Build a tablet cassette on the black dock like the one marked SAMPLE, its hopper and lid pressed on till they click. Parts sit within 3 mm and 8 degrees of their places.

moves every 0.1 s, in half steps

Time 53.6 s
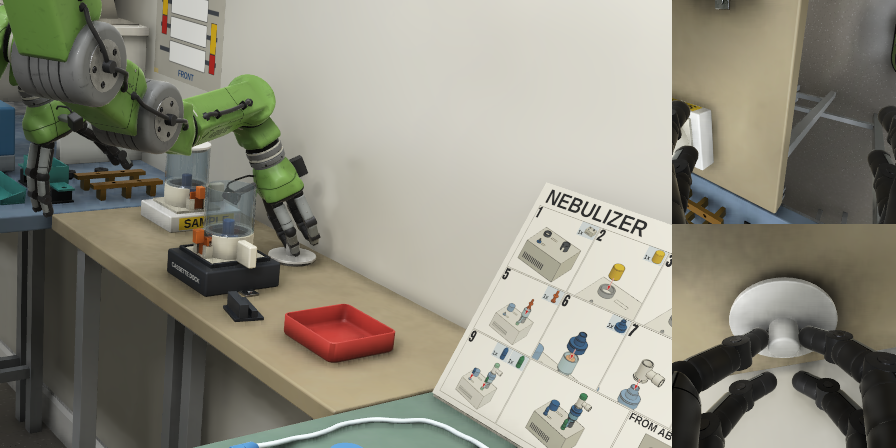C516 R500639695541590516465500594020t518482647i518518647m482513647r482487647e443576614 L413618675536591523431542441126t518574647i518426647m482426647r482574647e334598624

Rm500495500r500505500
Rm500495500r500505500
Rm500495500r500505500
Rm500495500r500505500
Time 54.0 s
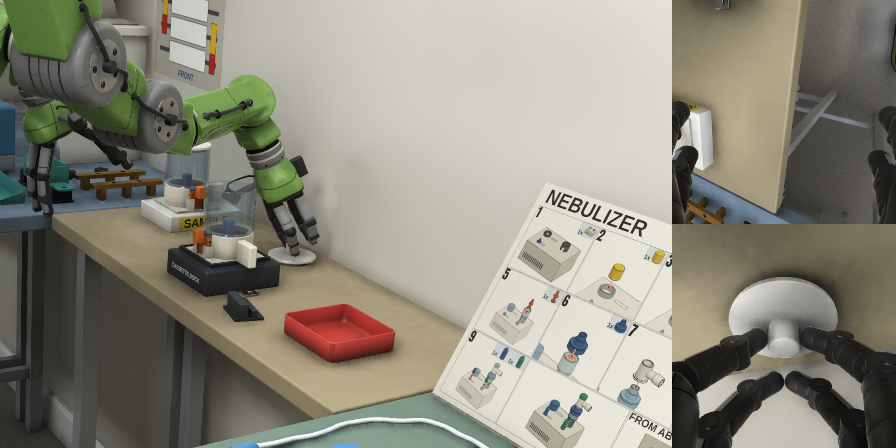C516 R500639695541590516465500594020t519482646i518518647m482508647r482492647e443576614 L413618675536591523431542441126t518574647i518426647m482426647r482574647e334598624

Rt500510497i500485495m500487494r500513494
Rt500521491i500471486m500473483r500527483
Rt500528485i500461477m500464473r500536473
Ri500463478
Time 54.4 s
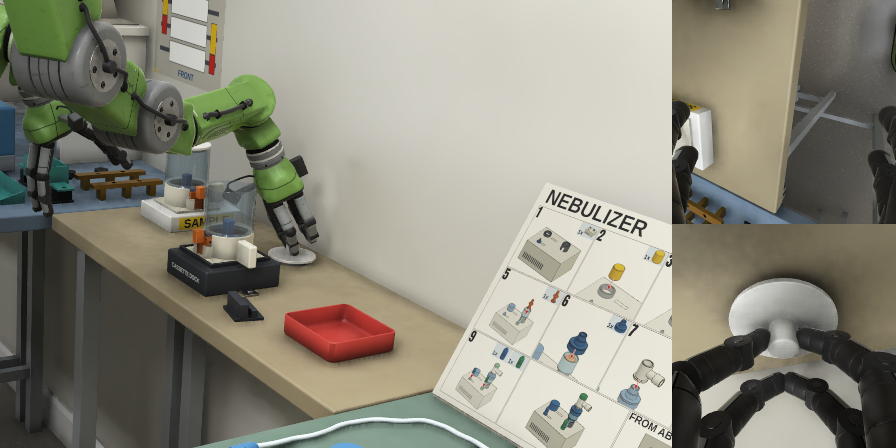C516 R500639695541590516465500594014t519485646i518515646m482505645r482495645e443576614 L413618675536591523431542441126t518574647i518426647m482426647r482574647e334598624

Ri500463478r500535475
Rt500524488i500466481m500468478r500532478
Rt500517493i500474488m500476486r500524486
R501498496t500511496i500482493m500484492r500516492
hold
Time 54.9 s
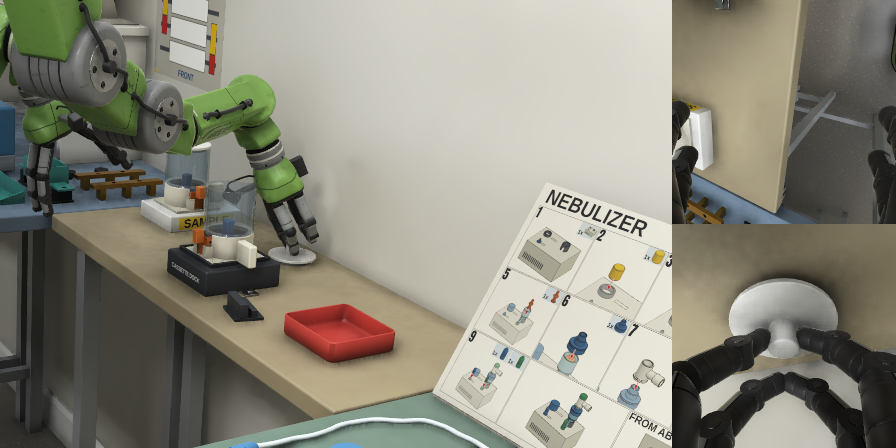C516 R500639694541590516465500594015t519485646i518516646m482505646r482495646e443576614 L413618675536591523431542441126t518574647i518426647m482426647r482574647e334598624

Rt500512495
Rt500513495m500483491
R499482497500498500500
R497454497
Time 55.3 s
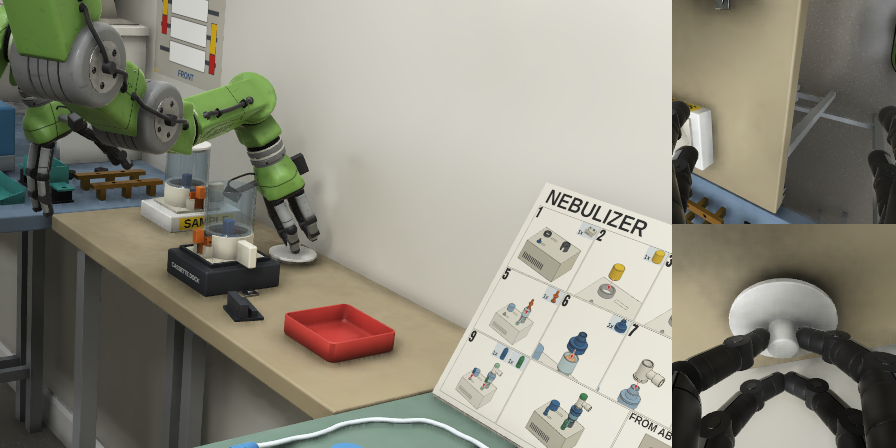C516 R500637694541590516465500594015t519484646i518516646m482505646r482495646e443576614 L413618675536591523431542441126t518574647i518426647m482426647r482574647e334598624

R496422494500490500500
R493398489500480500500t500514494i500480492m500481490r500519490e499482485 Le504500501
R490384481499474502500t500517492i500476489m500478487r500522487
R481382472499472502500t500520491i500472486m500474484r500526484
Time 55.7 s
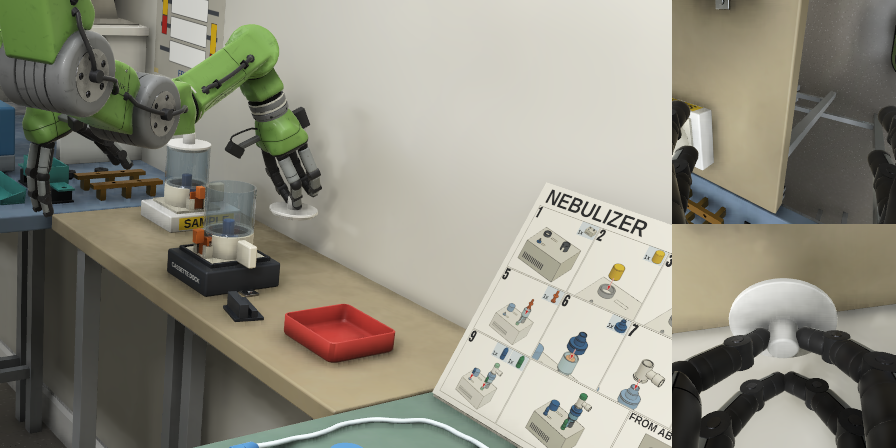C516 R499616692538590522452499588015t519484646i518516646m482505646r482495646e442573610 L413618675536591523431542441126t518574647i518426647m482426647r482574647e334598624

R470392461498470499500t500522489i500469484m500471481r500529481
R458408446498468499500t500524487i500466481m500468478r500532478
R445430431498468499500t500527486i500463478m500465475r500535475
R434454418500470500500
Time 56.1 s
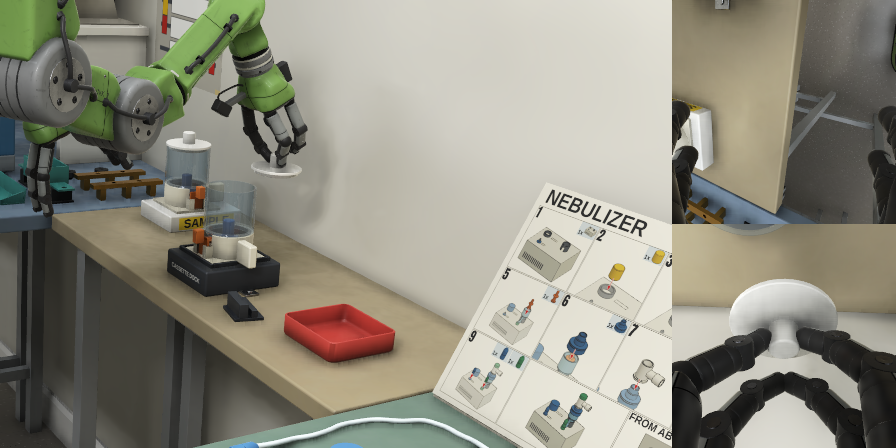C516 R489598681533589530433499574014t519485646i518515646m482505646r482495645e438573600 L413618675536591522431542441126t518574647i518426647m482426647r482574647e334598624

R429474414501474498500t500526486
R429490414499478497500
R442504432498484499500
R465520457497490501500
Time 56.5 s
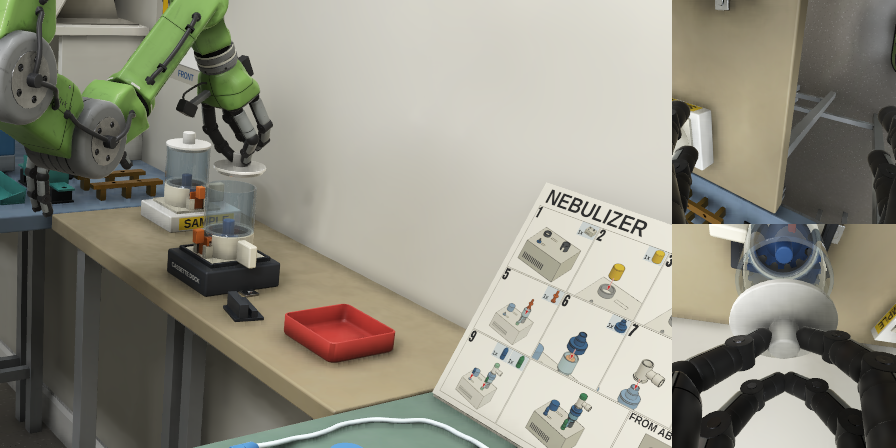C516 R476597665530589536423500564014t519486646i518515646m482505646r482495645e430578584 L413618675536591523431542441126t518574647i518426647m482426647r482574647e334598624

R483524481
R494516493t499523488i500466480m500468478r500532478
Rt499517493i500474488m500476486r500524486
Rt500511496i500482493m500484492r500516492
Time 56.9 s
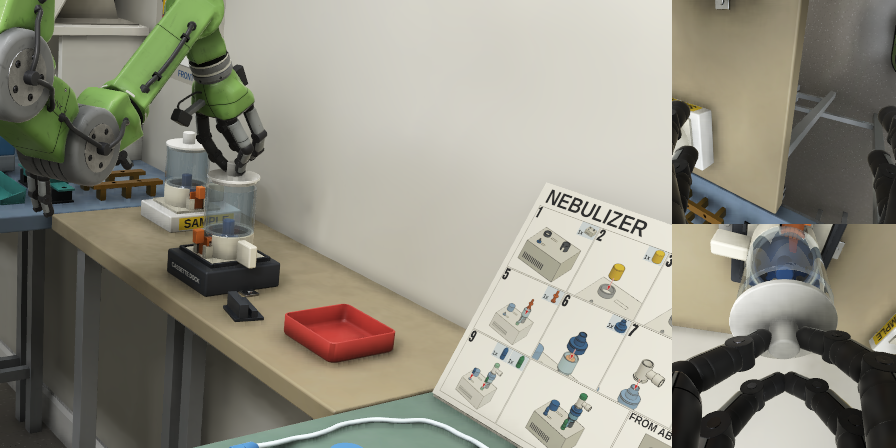C516 R475600664529589535423500564014t518485646i518516646m482505646r482495646e428580580 L413618675536591523431542441126t518574647i518426647m482426647r482574647e334598624

hold
R497500497494500504500t500512495m500483491
R496502499485500512500
R497504501484500513500
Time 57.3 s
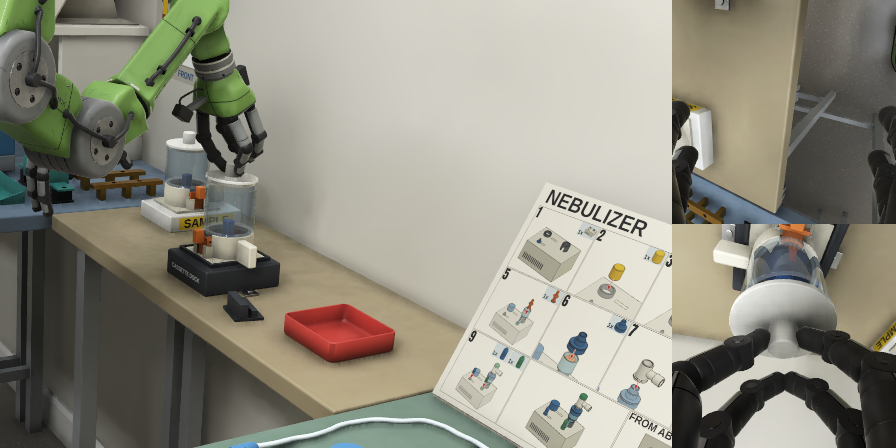C516 R474600664524593529423500564015t518484646i518516646m482505646r482495646e429578583 L413618675536591523431542441126t518574647i518426647m482426647r482574647e334598624

R499508502488500510500
R499510502493500506500
R501506503497500503500
R501504503
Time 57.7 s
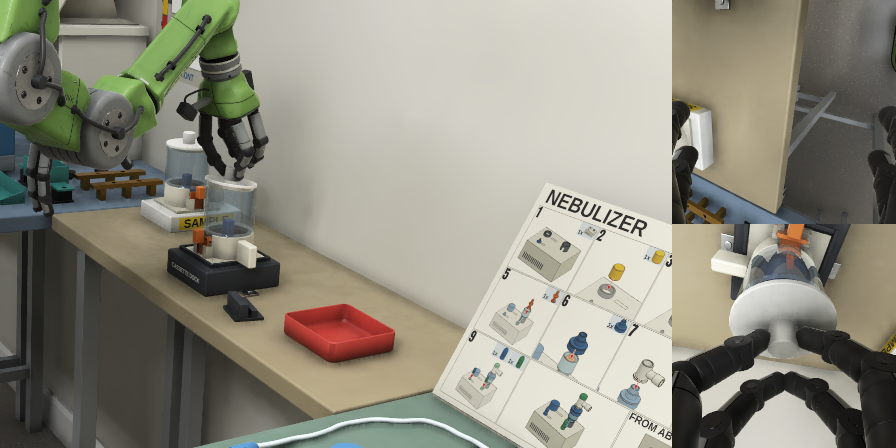C516 R475602665520595525423500564015t518484646i518516646m482505646r482495646e431576586 L413618675536591523431542441126t518574647i518426647m482426647r482574647e334598624

R504500501503500497500
R502500501509500493500
R497502497513500488500
R494502493515500488500
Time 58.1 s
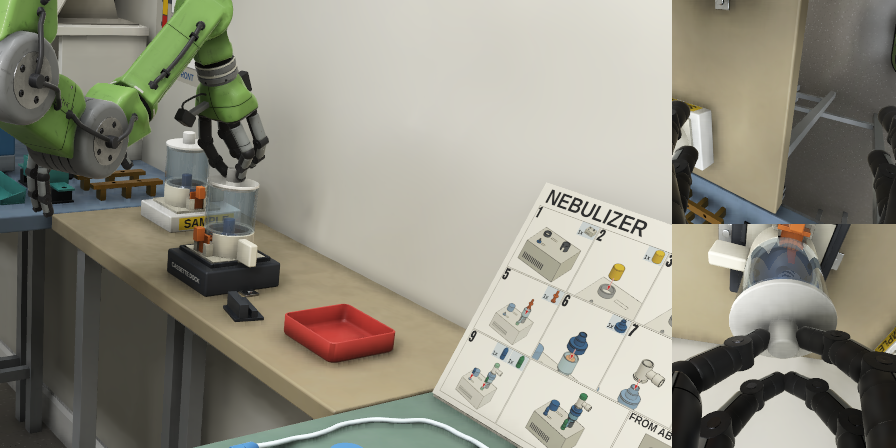C516 R475603665526592530423501564015t518484646i518516646m482505646r482495646e430578584 L413618675536591523431542441126t518574647i518426647m482426647r482574647e334598624

R495504492512500491500
R494504493507500494500
hold
R499502497
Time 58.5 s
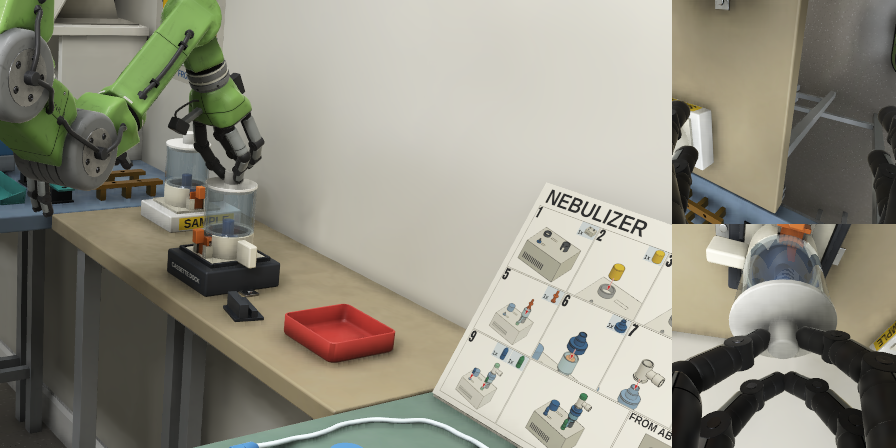C516 R474603664529589534423501564015t518484646i518516646m482505646r482495646e428581580 L413618675536591523431542441126t518574647i518426647m482426647r482574647e334598624

hold
Rt500514494i500480492m500481490r500519490
Rt500518492i500474488m500476486r500524486
R501506498t500521489i500471485m500472482r500527482
R500512500t501523488i500468482m500469479r500531479
R500516500t501525486i499465479m500466476r500533476
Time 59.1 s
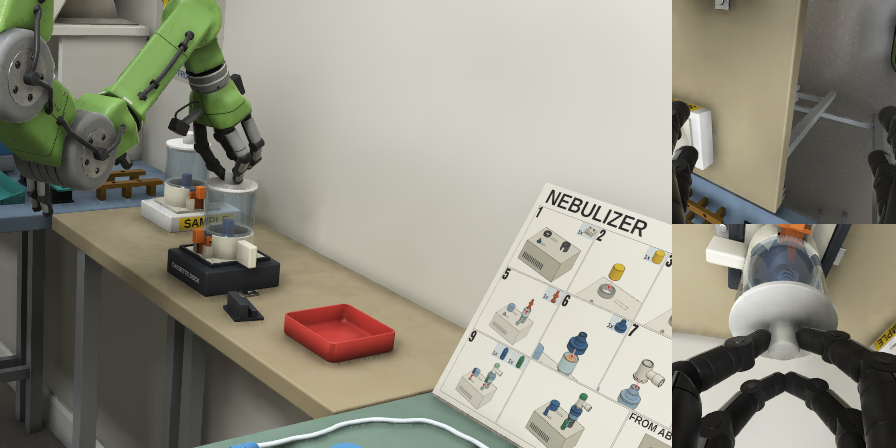C516 R474603664529589535423500564014t518485646i518515646m482505646r482495645e428581580 L413618675536591523431542441126t518574647i518426647m482426647r482574647e334598624

R500518500t501526486i499463479m500465475r500534475
R501518498t500526486
R500518500i499464479
R500518500
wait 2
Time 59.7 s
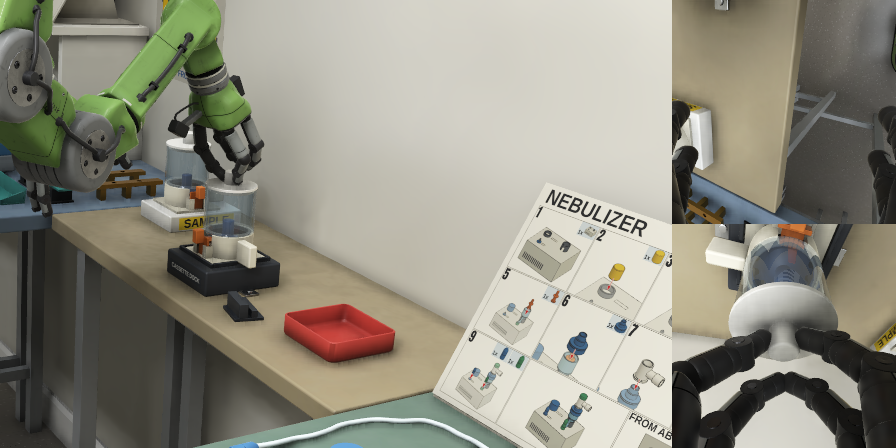C516 R474604664529589535423500563013t518485645i518515645m482505646r482495645e428581580 L413618675536591523431542441126t518574647i518426647m482426647r482574647e334598624

R500500500t500514494i500480491m500481489r500519489
Rt500499500i500499500m500499500r500501500
Ri500501500m500501500r500499500
Rt500499500i500501500m500501500r500499500
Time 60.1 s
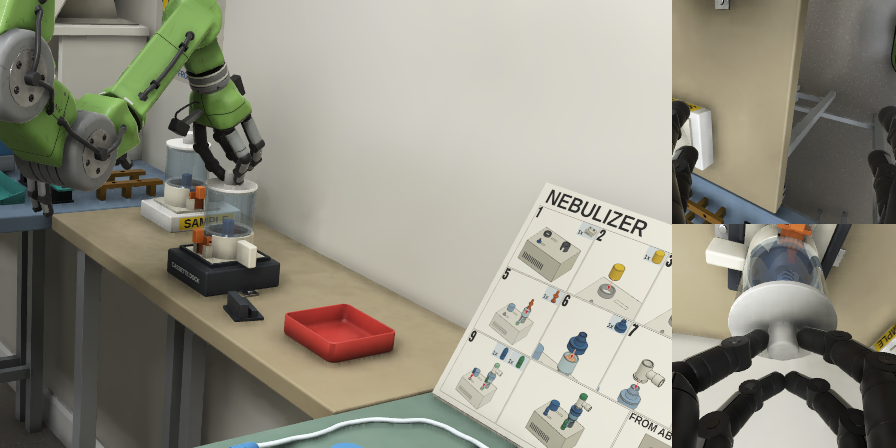C516 R474603664529589534423500564018t518483646i518517646m482507646r482493646e428581580 L413618675536591523431542441126t518574647i518426647m482426647r482574647e334598624

Rt500499500i500501500m500501499r500499499
Rt500498500i500502500m500502500r500498500
Rt500490500i500509500m500512500r500487500
R500496500t500487501i500513501m500517501r500484501
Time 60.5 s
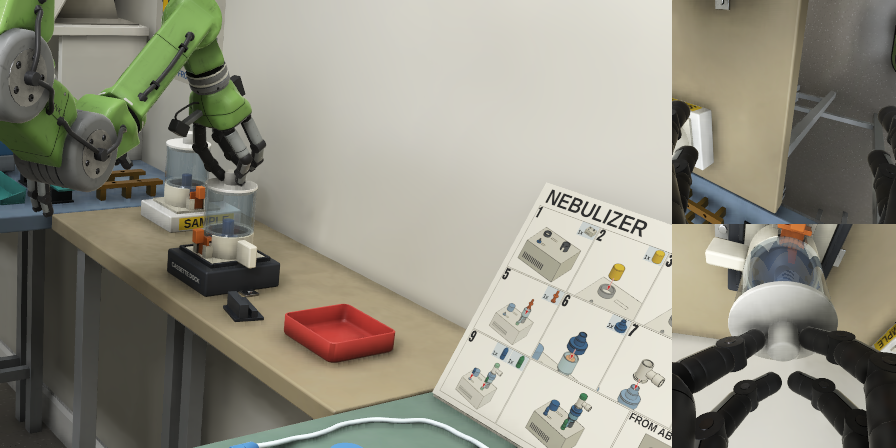C516 R474604664529589534423500564026t518477646i518520645m482513646r482487646e428581580 L413618675536591523431542441126t518574647i518426647m482426647r482574647e334598624

R498468499501500503500t500487500i500514501r500485500
R494434500502500505500t500495500i500509501m500509500r500491500
R486404503502498511500t500502500i500500501r500496500
R481394506503496516500t500506501i500495501
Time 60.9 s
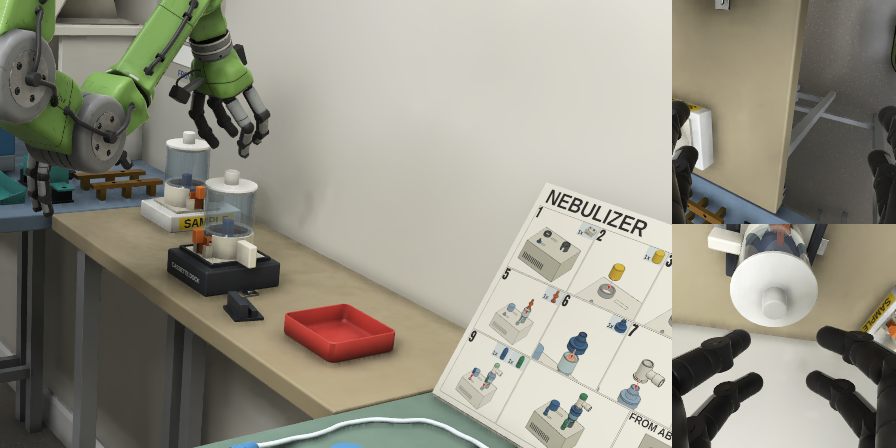C516 R472589665523590536422495563043t518471646i518530647m482524646r482476646e430576583 L413618675536591523431542441126t518574647i518426647m482426647r482574647e334598624

R481408506503498514500i500494500
R486436503503498510500
R491468501
R496486499
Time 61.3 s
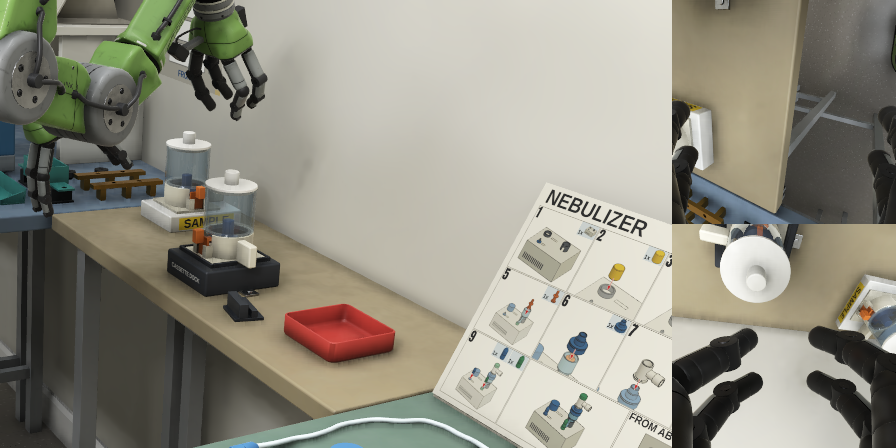C516 R470578666518591537422490562034t518474647i518525647m482525646r482475646e432569588 L413618675536591523431542441126t518574647i518426647m482426647r482574647e334598624

hold
hold
hold
hold
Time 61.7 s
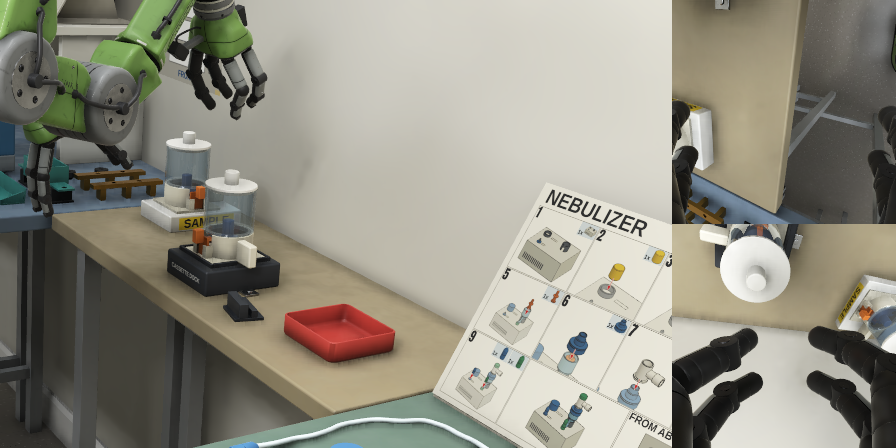C516 R470578666518591538422490562034t518475647i518525647m482525646r482475646e432568588 L413618675536591523431542441126t518574647i518426647m482426647r482574647e334598624

hold
hold
hold
hold
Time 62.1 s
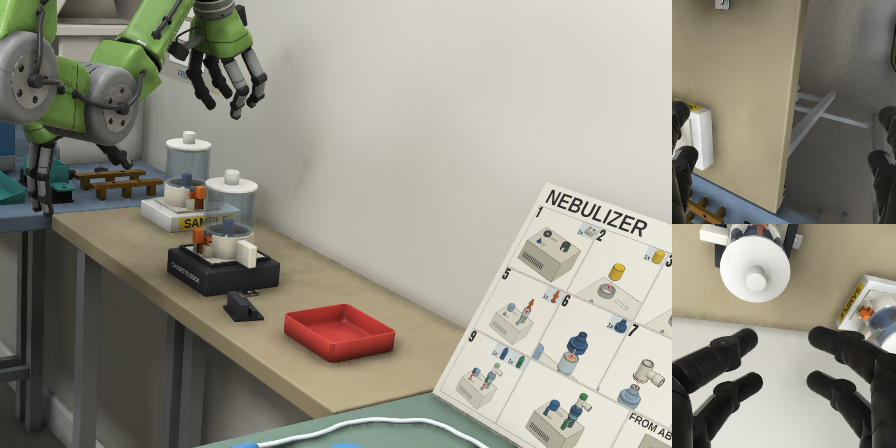C516 R470578666518591538422490562034t518475647i518525647m482525646r482475646e432568588 L413618675536591523431542441126t518574647i518426647m482426647r482574647e334598624

done
